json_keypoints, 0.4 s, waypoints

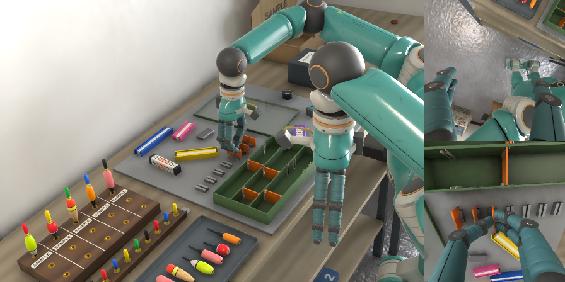R 551 -98 832, 3 6 -100, 34 94 7, 0, tips 0 -8 145, 12 7 146, -12 7 146. L 267 337 1058, 0 0 -100, 0 -100 0, 126, tips 0 75 145, 12 -74 147, -12 -74 147. Base. Camera 220 986 1626, 28 -78 -56, -96 -28 -9
{"right": {"points": [546.9, -105.7, 951.7, 547.4, -107.7, 831.4, 554.1, -89.0, 832.7], "thumb": [0.0, -8.1, 144.6], "index": [11.5, 6.6, 146.1], "middle": [-11.5, 6.6, 146.1]}, "left": {"points": [267.1, 337.4, 1178.1, 267.1, 264.2, 1058.1, 267.1, 410.3, 1058.0], "thumb": [0.0, 75.1, 145.4], "index": [11.5, -74.0, 146.6], "middle": [-11.5, -74.0, 146.6]}, "base": [0.0, 0.0, 0.000]}

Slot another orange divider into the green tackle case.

{"right": {"points": [485.1, -85.6, 992.3, 479.9, -85.2, 872.0, 486.7, -66.4, 873.4], "thumb": [0.0, 6.8, 137.2], "index": [11.5, -4.6, 140.4], "middle": [-11.5, -6.1, 140.3]}, "left": {"points": [267.1, 337.3, 1178.2, 267.1, 264.2, 1058.2, 267.1, 410.3, 1058.2]}, "base": [-0.1, 0.0, 0.000]}
